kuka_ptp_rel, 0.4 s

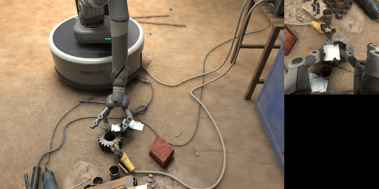R joints -33 51 -8 122 42 -38 101, 619 161 95, 67 -6 -74, -9 -100 0, 45, tips 0 -36 175, 30 110 169, 0 32 178, -30 111 168. Torso joints 82. Camera 1408 290 1097, -72 0 -70, -1 100 1

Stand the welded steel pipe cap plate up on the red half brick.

PTP_REL {A1 -6.51, A2 -4.38, A3 -4.16, A4 -2.24, A5 6.31, A6 8.25, A7 -8.15}
GRIP(30.5)
SET_index({index_x 0.0, index_y -3.4, index_z 2.0})
SET_ring({ring_x 0.0, ring_y -8.4, ring_z 4.6})
